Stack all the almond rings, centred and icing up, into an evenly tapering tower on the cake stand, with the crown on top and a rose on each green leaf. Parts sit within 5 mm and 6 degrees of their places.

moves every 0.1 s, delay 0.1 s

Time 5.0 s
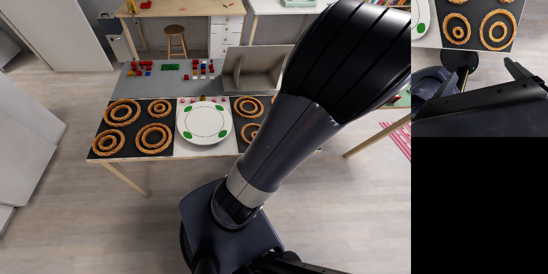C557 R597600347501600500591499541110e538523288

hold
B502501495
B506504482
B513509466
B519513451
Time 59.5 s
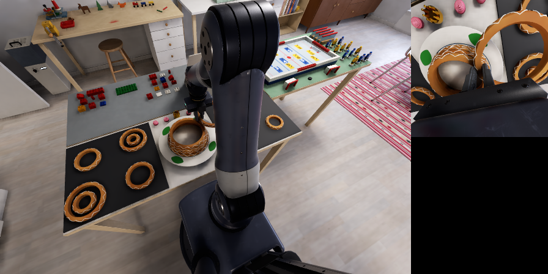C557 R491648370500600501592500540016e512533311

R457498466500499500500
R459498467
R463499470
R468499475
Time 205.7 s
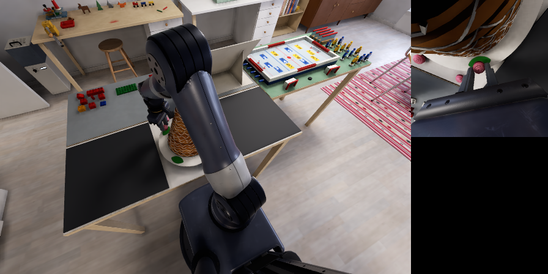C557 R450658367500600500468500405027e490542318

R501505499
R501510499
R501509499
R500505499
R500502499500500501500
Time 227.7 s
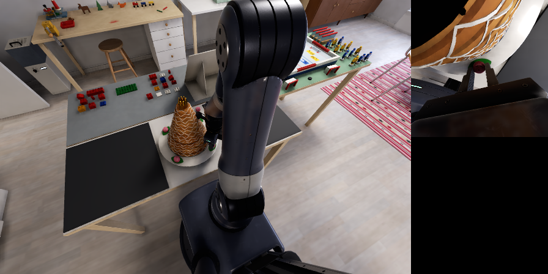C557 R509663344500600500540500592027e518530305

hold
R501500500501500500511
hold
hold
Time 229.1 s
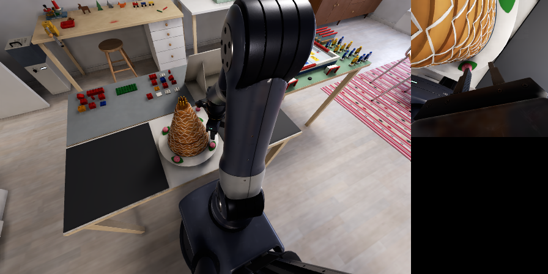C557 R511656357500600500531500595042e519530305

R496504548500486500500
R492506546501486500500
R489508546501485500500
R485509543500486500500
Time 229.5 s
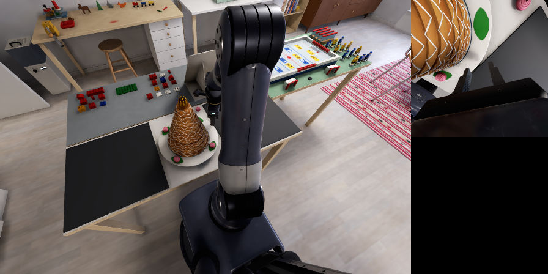C557 R510657377500600500510500600042e518537320

R481509542500486500500
R477509540501486501500
R475509538501486501500
R475509533501486500500
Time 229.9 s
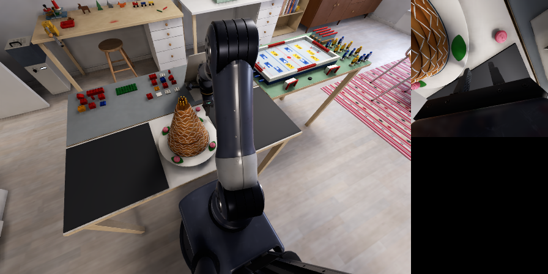C557 R502660396500600499487501599042e513546333

R477509526500486500500
R483507519500488500500
R489504512501492500500
R495501506501496501500
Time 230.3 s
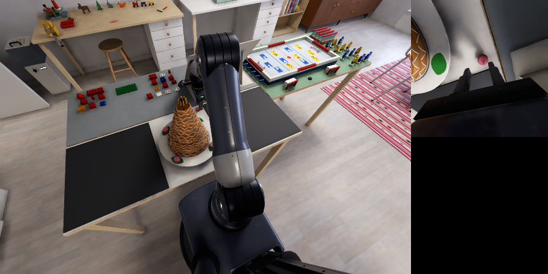C557 R492664408501600499467501595042e508555342

R498500501
hold
hold
hold
hold
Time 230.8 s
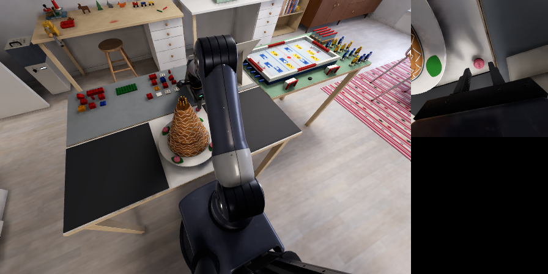C557 R490665410500600500464500593042e507556343

R501499499
R501498499
hold
R501499499
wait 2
R501505499
R502511499
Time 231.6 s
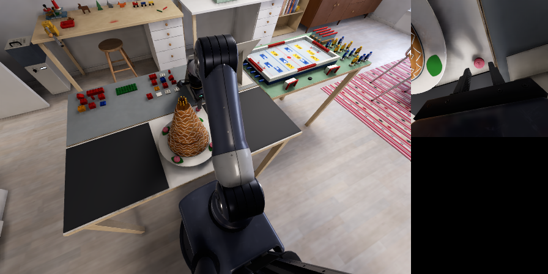C557 R490665410500600500464500593042e507556343

R502514499
R501512499
R501508499
R501504499
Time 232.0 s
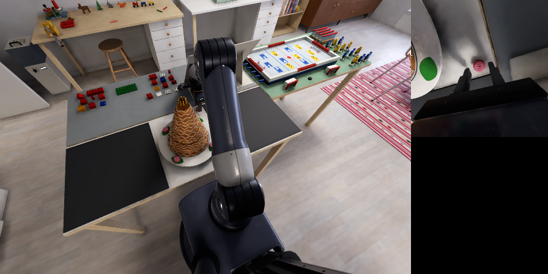C557 R491670409500600500464500593042e507559345

hold
hold
R500499499501500499497
hold
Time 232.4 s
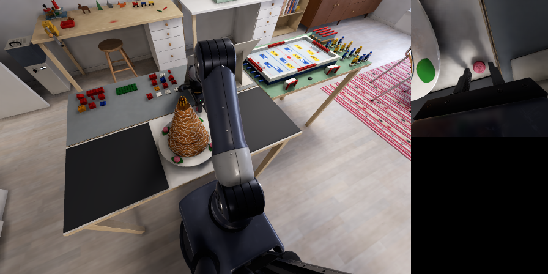C557 R491672409500600500464500593042e507559345

R500499499500500500500
R501499499500500500497
hold
R500499499500500500497
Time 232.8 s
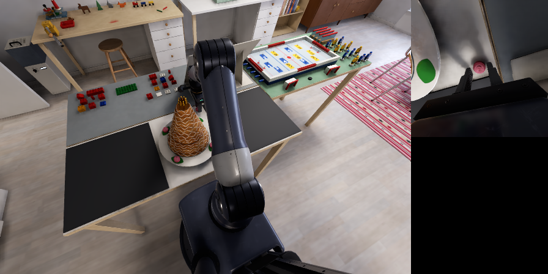C557 R491672409501600500464500593036e507559345

hold
R500499500500500501497
hold
R501499499500500500497
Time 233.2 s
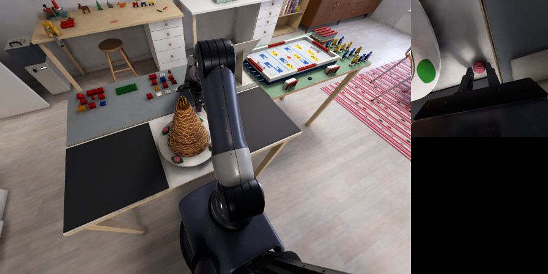C557 R491671409500600500464500593030e507559345

hold
R500500499500500500497
hold
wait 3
R501492499500499500500
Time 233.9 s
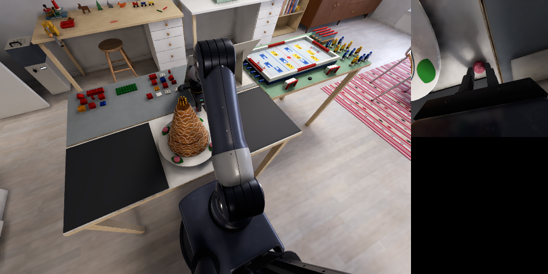C557 R491671409500600500464500593027e507559345

R501484499
R501478499
R500478500
R500479500
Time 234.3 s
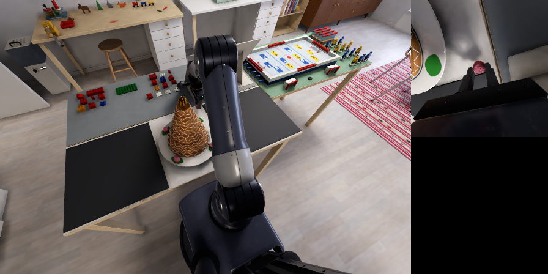C557 R491665409500600500463500593027e507556343

R500483499
R501490499
hold
hold
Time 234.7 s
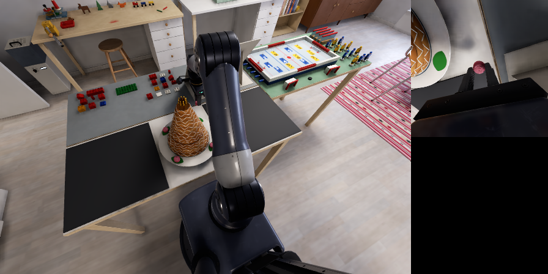C557 R491659409500600500463500593027e508553340

hold
R500499489500497500500
R500498479500493500500
R501497478500489500500
R501499483500487500500
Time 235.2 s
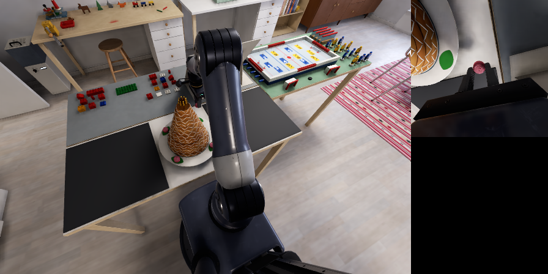C557 R491659404500600500457500590027e508551338

R500499486500486501500
R500498486500486501500
R501499485500486500500
R501499485500485500500
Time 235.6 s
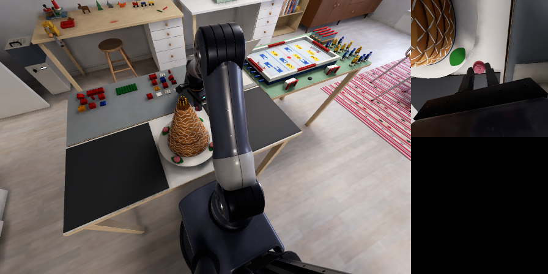C557 R491658398500600500439500579027e508547334

R501499485500485500500
R501499485500486500500
R500498485500486500500
R500499485500486500500
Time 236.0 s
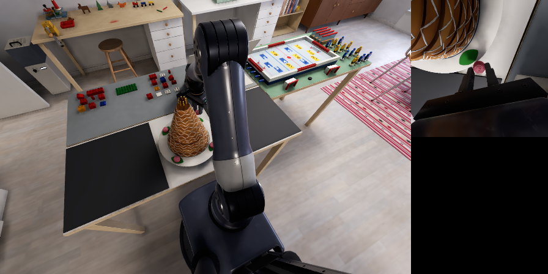C557 R491658391500600500423500563027e509544330

R501499486500485500500
R501499489499486500500
R500499492499489501500
R500499494500492501500
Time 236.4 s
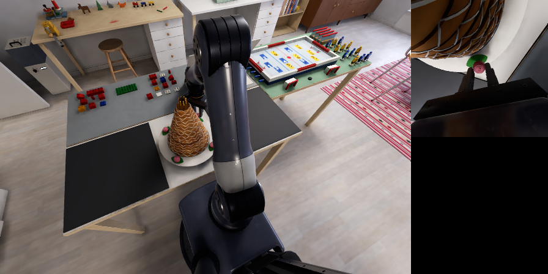C557 R491659386500600499411500546027e508543327

R501499497500496500500
hold
R501500499500500500500
hold
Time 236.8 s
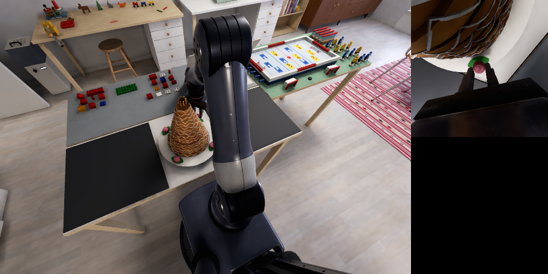C557 R491658385500600499408500540027e509541326

R501500499
R502505499
R502511499501500500500
R502510499
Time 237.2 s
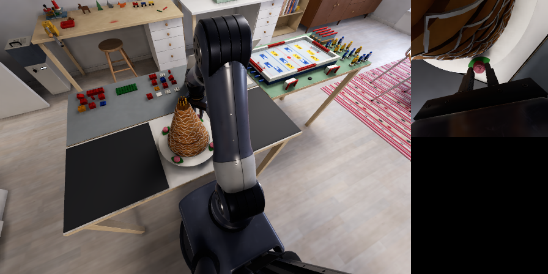C557 R491661385500600500409500541027e508542327

R501505499
R501502499
hold
hold
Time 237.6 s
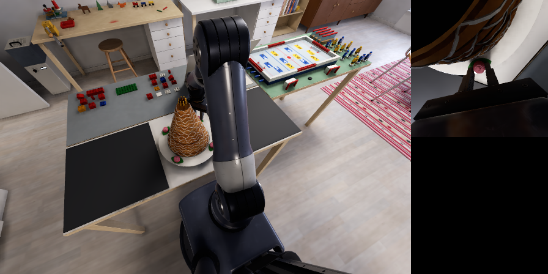C557 R492662385500600500409500540027e509542328

hold
R500499500500500500511
hold
hold
hold
